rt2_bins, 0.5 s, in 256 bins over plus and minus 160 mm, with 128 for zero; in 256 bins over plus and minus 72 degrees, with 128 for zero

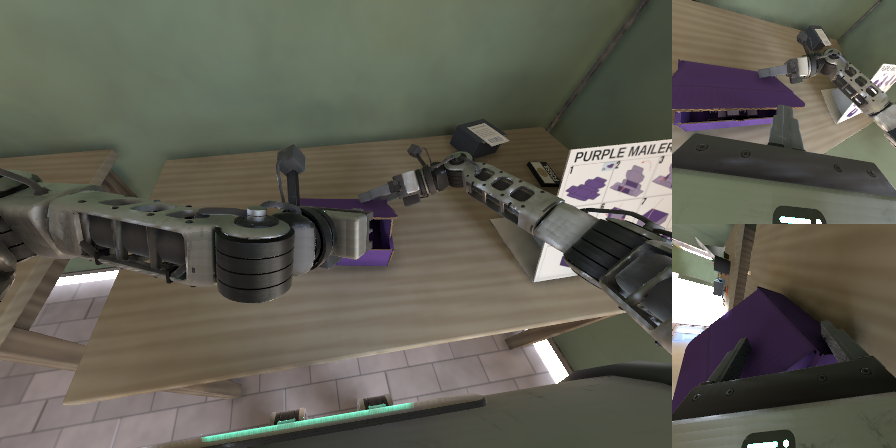R 523 -151 874, 13 87 -47, 51 -46 -73, 98. L 354 -72 1026, 61 -56 -56, -47 -83 30, 0. Base. Head -8 53. Camera 114 -10 1326, 60 -8 -79, -13 -99 0

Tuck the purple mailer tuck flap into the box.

0 128 128 128 128 128 128 27 132 128 125 128 128 127 255 128 128 128 128 128
